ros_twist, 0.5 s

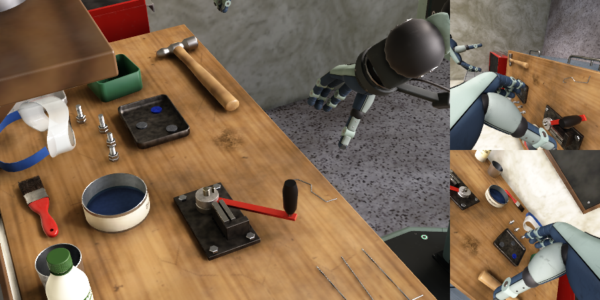R 492 -126 1156, 0 0 -100, 100 0 0, 81, tips 13 -10 103, 18 89 104, 3 90 105, -11 90 102. L 513 207 1097, 42 -11 -90, 27 96 0, 81, tips 13 10 103, 18 -89 104, 3 -90 105, -11 -90 102. Camera 948 877 1650, -29 -74 -60, -91 40 -6

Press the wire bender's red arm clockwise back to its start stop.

right_twist: {linear: {x: 0.001, y: 0.000, z: -0.001}, angular: {x: 0.00, y: 0.00, z: 0.00}}
right_gripper: {position: 0.081}
right_thumb: {thumb_x: 0.000, thumb_y: 0.000, thumb_z: 0.000}
right_index: {index_x: 0.000, index_y: 0.000, index_z: 0.000}
right_middle: {middle_x: 0.000, middle_y: 0.000, middle_z: 0.000}
right_ring: {ring_x: 0.000, ring_y: 0.000, ring_z: 0.000}
left_twist: {linear: {x: -0.028, y: -0.001, z: 0.015}, angular: {x: 0.00, y: 0.01, z: 0.00}}
left_gripper: {position: 0.081}
left_thumb: {thumb_x: 0.000, thumb_y: 0.000, thumb_z: 0.000}
left_index: {index_x: 0.000, index_y: 0.000, index_z: 0.000}
left_middle: {middle_x: 0.000, middle_y: 0.000, middle_z: 0.000}
left_ring: {ring_x: 0.000, ring_y: 0.000, ring_z: 0.000}
